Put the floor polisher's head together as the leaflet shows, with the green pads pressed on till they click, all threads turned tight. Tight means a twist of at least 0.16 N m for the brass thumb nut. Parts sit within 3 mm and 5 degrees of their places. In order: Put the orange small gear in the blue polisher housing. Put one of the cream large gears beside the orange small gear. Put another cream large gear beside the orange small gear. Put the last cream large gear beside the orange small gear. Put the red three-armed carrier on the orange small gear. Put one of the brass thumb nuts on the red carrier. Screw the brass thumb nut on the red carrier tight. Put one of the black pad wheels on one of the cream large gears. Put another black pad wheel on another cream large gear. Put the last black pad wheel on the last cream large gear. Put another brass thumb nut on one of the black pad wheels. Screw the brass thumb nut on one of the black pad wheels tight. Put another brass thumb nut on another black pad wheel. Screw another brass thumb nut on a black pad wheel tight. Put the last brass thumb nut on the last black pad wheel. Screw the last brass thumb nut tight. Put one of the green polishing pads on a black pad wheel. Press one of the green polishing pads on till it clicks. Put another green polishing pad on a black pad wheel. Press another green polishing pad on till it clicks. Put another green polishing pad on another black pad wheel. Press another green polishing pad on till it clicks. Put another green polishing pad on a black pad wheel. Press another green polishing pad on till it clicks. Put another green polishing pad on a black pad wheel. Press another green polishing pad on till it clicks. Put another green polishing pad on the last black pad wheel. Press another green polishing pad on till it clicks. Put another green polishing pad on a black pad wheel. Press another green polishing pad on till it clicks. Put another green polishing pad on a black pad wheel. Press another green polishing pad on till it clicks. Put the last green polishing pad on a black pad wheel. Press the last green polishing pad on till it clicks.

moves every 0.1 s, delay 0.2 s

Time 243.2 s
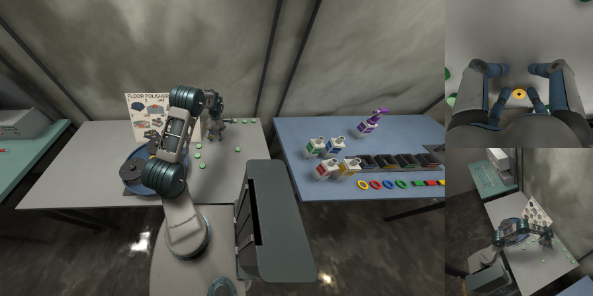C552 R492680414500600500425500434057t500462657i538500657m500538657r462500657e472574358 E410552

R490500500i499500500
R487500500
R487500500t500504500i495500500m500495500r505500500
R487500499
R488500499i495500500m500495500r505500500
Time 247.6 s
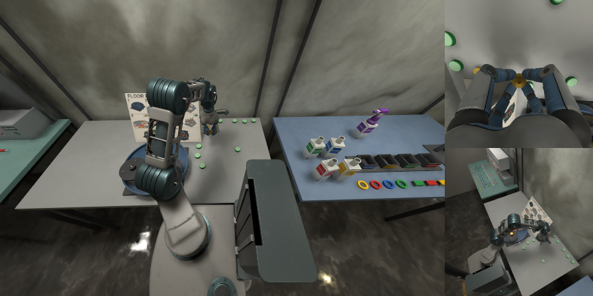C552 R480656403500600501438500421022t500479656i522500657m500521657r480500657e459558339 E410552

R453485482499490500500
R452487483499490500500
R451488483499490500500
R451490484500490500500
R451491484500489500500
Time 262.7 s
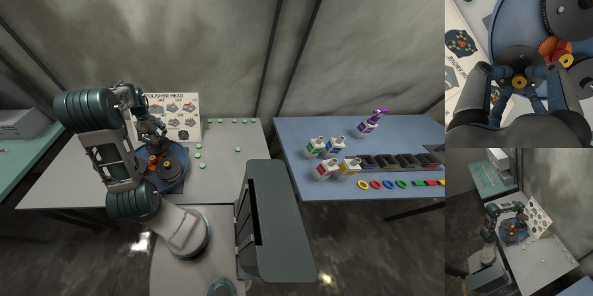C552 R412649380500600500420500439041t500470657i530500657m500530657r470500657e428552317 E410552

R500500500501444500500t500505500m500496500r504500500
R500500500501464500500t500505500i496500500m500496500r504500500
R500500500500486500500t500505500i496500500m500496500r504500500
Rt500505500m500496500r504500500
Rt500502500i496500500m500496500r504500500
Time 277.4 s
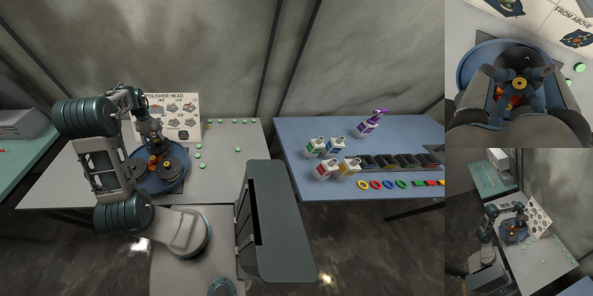C552 R412650380500600500591500460031t500477656i524500657m500527658r476500658e424557315 E410552

Rt500494502i505500500r493500500
R500498500t500493501i507500500m500506500r493500500
R500490500t500489501i512500500m500512500r489500500
R501482500500498500500
R509482502500488500500t500493500r493500500
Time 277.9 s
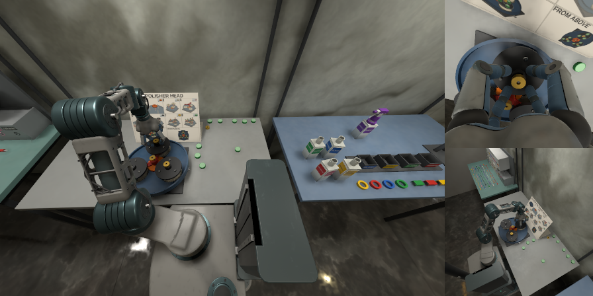C552 R412648380500600500591500459054t500463657i536500657m500536658r464500657e424556314 E410552

R519486506500478500500
R527491509500471500500
R530494510500467500500
R531496509500466500500
R531497510500467500500
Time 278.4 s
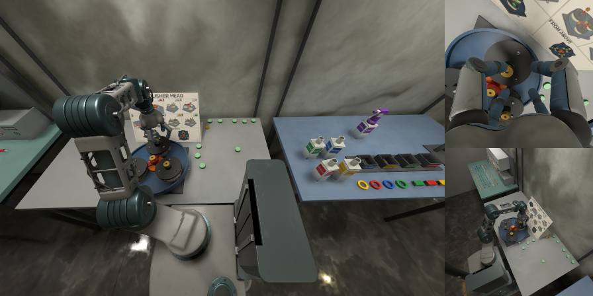C552 R422642383500600500600500499068t500456657i543500657m500543658r457500657e429554315 E410552

R531498510500467500500e510503509
R531498511500466500500
R530498511500466500500
R531499512500466499500
R531500511500466499500
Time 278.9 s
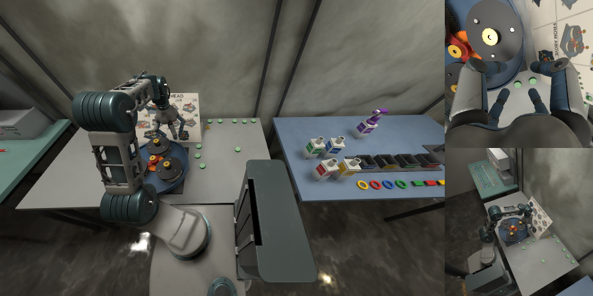C552 R439641389499600500582501558068t500456657i543500657m500543658r457500657e435555320 E410552

R531500511500466500500
R531500512500467500500
R531501512500467500500
R530501512500466500500
R530502512500466500500
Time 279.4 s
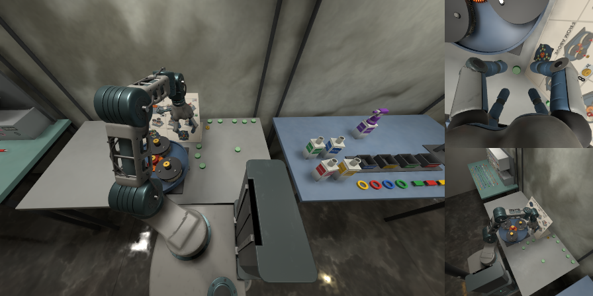C552 R455641395500600500533500594068t500456657i543500657m500543658r457500657e443556327 E410552

R530503513501466500500
R529504514501466500500
R529503515500466500500
R529505515500467500500
R528506516500467500500
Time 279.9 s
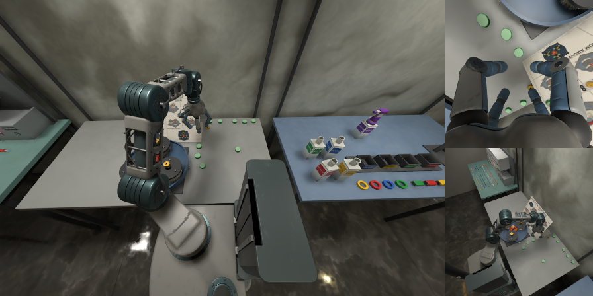C552 R471642402500600500471500596068t500456657i543500657m500543658r457500657e452559335 E410552

R527507516501466500500
R526508518501466500500
R525510519501467500500
R523512520500467499500
R520513522500466499500
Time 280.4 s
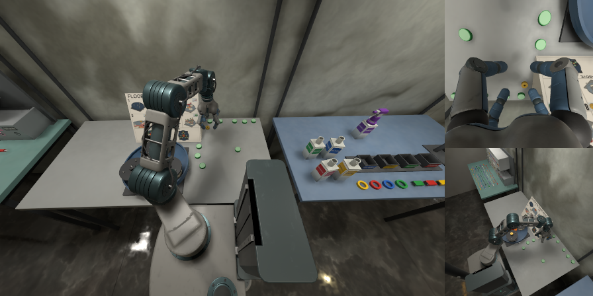C552 R486646411500600500421500561068t500456657i543500657m500543658r457500657e462564345 E410552

R516514523501466500500
R513516524501466500500
R507518525501466500500
R500518526501467500500
R492518525501467500500
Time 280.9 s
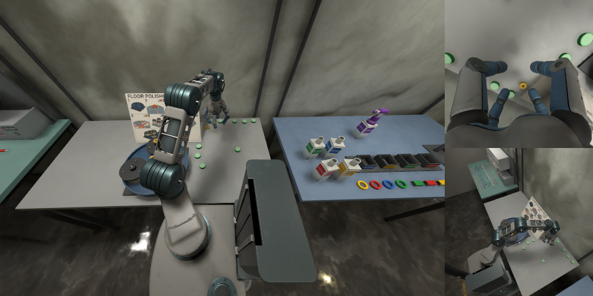C552 R494655423500600500400500502068t500456657i543500657m500543658r457500657e471573357 E410552

R486517523501467500500
R482517521500466500500
R481518517500467500500
R485518511501472500500
R490516506501478500500
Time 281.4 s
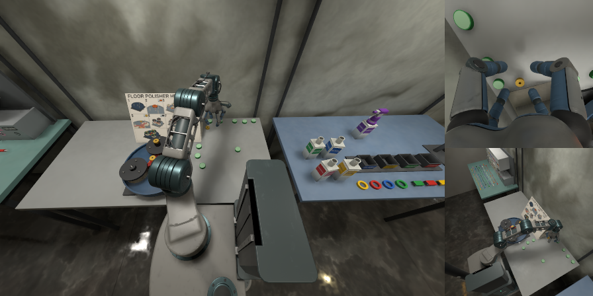C552 R487664435500600499417500444068t500456657i543500657m500543658r457500657e471583367 E410552

R495510503501488500500
R499504501501496500500
hold
hold
hold
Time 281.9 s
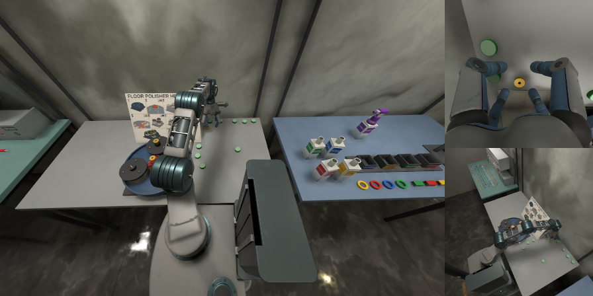C552 R484669437500600500431500428068t500456657i543500657m500543658r457500657e471585368 E410552

R500509499
R500518498
R500522498e498512503
R500520499
R499515499500500500500
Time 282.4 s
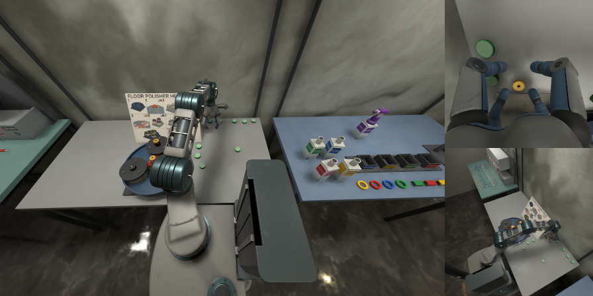C552 R484675436500600500431500428068t500456657i543500657m500543658r457500657e470588369 E410552

R500509500
hold
hold
R500500500t500506500i494500500m500494500r505500500
Rt500512500i488500500m500488500r511500500
Rt500512500m500488500r511500500
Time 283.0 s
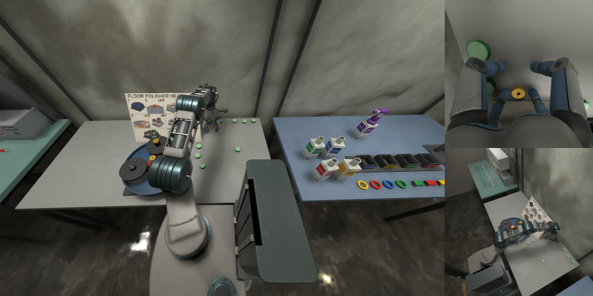C552 R484679436500600500431500428068t500457657i543500657m500543658r457500657e470590370 E410552

Rt500510500i489500500m500489500r511500500
Rt500503499i495500499m500494498r505500499
Rt500503500i496500500m500496500r504500500
Rt500503499i495500498m500494498r505500498
Rt500508498i489500496m500488496r511500496
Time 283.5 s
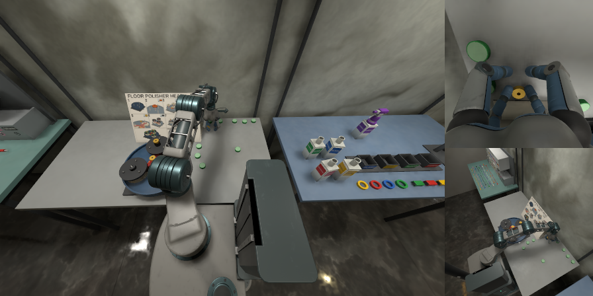C552 R484679436500600500431500428040t500470657i529500657m500529657r470500657e470590370 E410552

Rt500511495i483500492m500482492r518500492
Rt500510496i486500494m500484493r516500493
Rt500494503i508500504m500508503r495500503
R501500500m500514506
R503500500
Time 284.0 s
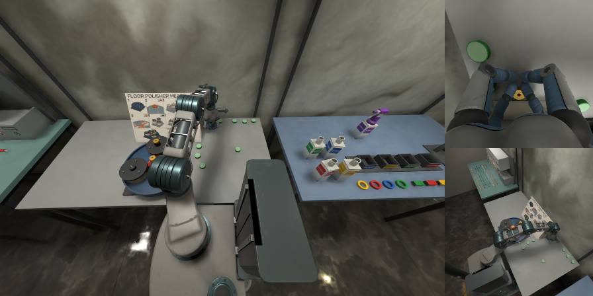C552 R484679436500600500431500428012t500482653i514500651m500513651r485500651e470590370 E410552

R506500500
R508500500
R511500500
R512500499
R512500499
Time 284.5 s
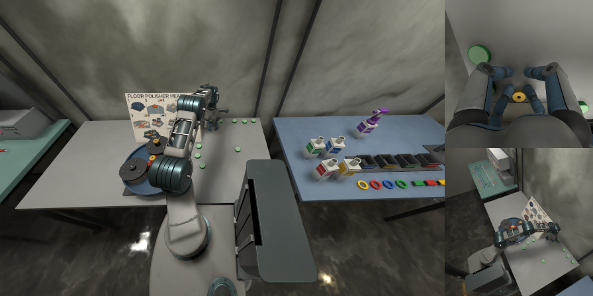C552 R487679436500600500431500428037t500472658i527500657m500528657r473500657e472591370 E410552

R511500500t500494500i506500500m500506500r494500500
R508500500t500490500i510500500m500510500r490500500
hold
Rt500494500m500505500
Rt500498500
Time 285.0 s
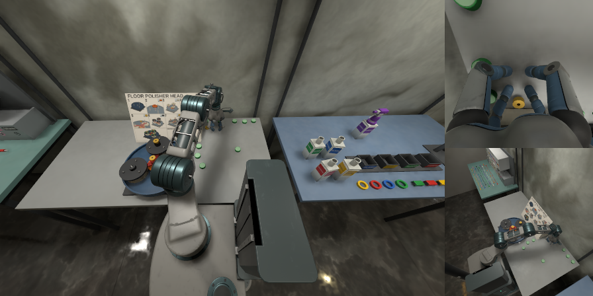C552 R492679436500600500431500428050t500465658i534500657m500534657r466500657e475591370 E410552

hold
R499500500t500501500
R494500500
R490500500
R487499500
R488499500t500505500i495500500m500495500r505500500
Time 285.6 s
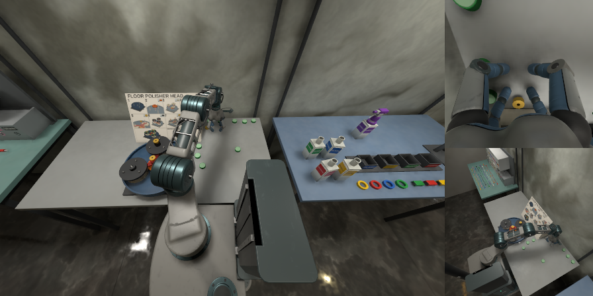C552 R491679436500600500431500428055t500463658i537500657m500537657r463500657e474591370 E410552

R488500500
R488500500t500505500i495500500m500495500r505500500
R492500500t500503499i496500499m500496499r504500499
Rt500507498i491500497m500490497r510500497
Rt500501500i499500500m500499500r501500500
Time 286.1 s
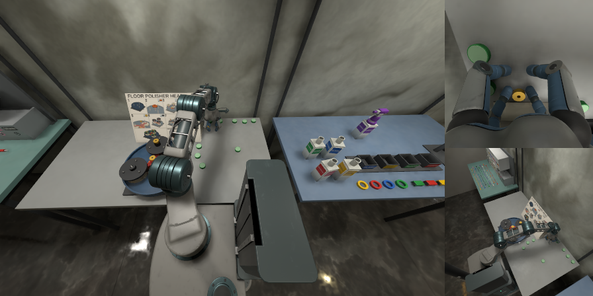C552 R484679436500600500431500428045t500468658i532500657m500532657r467500657e470590370 E410552

Rt500498501m500502501
Ri504500502
hold
R500500500500500501500t500494500i507500500m500507500r493500500
R500499500500500503500t500493500i508500500m500507500r492500500
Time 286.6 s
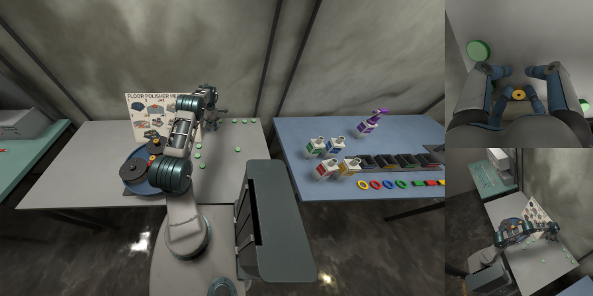C552 R484679436500600500431500428043t500469658i531500657m500531657r470500657e470590370 E410552

R501499500500500506500t500493500m500506500
R500500500500500507500t500497500i503500500
R498500500500500507500
R494500499
R493501499
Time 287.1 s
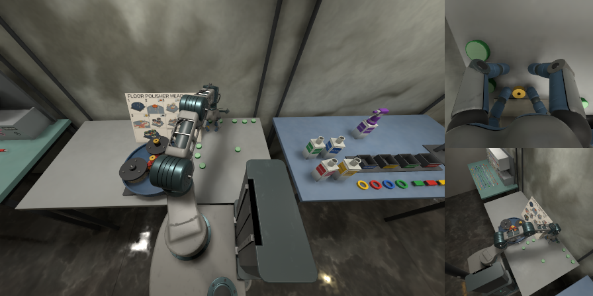C552 R484679437492600500431495428057t500461657i538500657m500538657r462500657e476591370 E410552

R493501499
Ri501500500
hold
Rt500506500i495500500m500494500r505500500
Rt500501500i498500500m500497500r502500500
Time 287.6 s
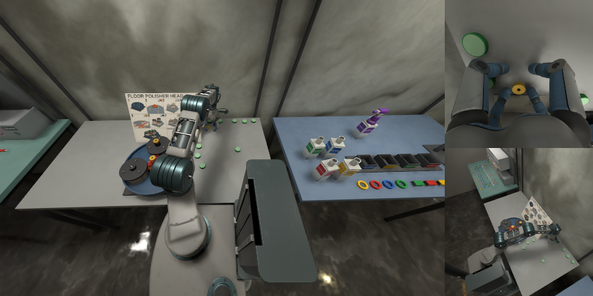C552 R482679436490600500431493428058t500461657i538500657m500538657r462500657e475590370 E410552

Rt500505499i492500498m500491498r508500498
R500501500t500509497i486500496m500486495r514500496
Rt500511497i484500495m500485495r515500495
R501500500i488500496m500487496r513500496
R502500500i494500498m500488496
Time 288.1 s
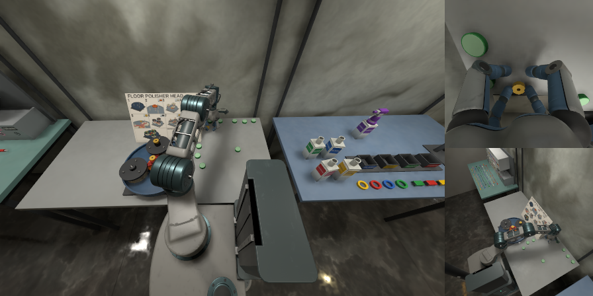C552 R482679436490599500431493428039t500472655i525500654m500530656r469500656e475591370 E410552

R503500500
R505500500500500499500
R507500500500500498500
hold
hold
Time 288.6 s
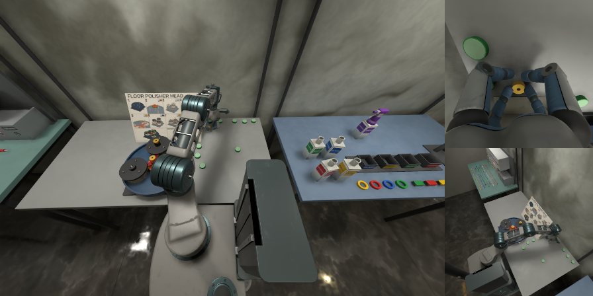C552 R484679436491600500431494428035t500475654i519500652m500529656r469500656e476591370 E410552

hold
R503500500500500499500
R506501500500500497500
R509501500500500496500
R511501500500500495500
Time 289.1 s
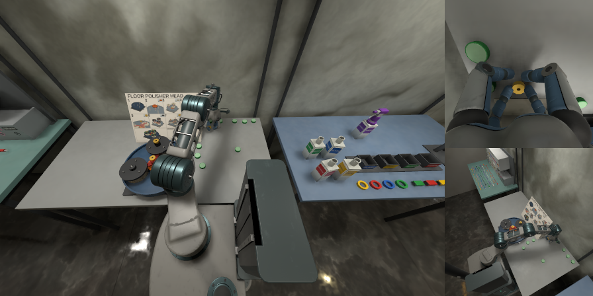C552 R486679436493600500431496428035t500475654i519500652m500529656r469500656e476591370 E410552

R513501500500500495500
R510501500500500496500m500489496
R506502500t500497501i505500502m500494498r507500498
Rt500491502i513500504m500502500r499500500
R502502500t500487503i518500505m500508501r493500501
